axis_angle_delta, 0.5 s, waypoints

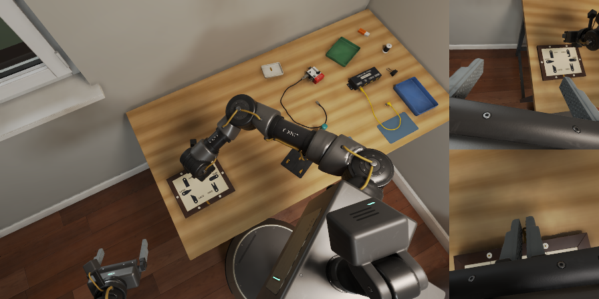R 604 -155 62, 52 -27 -81, -46 -89 0, 8. L 509 243 377, 50 -50 -71, -71 -71 0, 110. Base. Camera 260 101 1188, 20 -30 -93, -84 -55 -1

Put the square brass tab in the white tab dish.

right position: -1.6 -19.8 2.0; rotation: -0.34 -0.67 0.66 2.5; gripper: 0.7
left position: 0.0 -0.1 0.0; rotation: 0.97 -0.10 0.20 0.1
base: 0.0 0.0 0.0
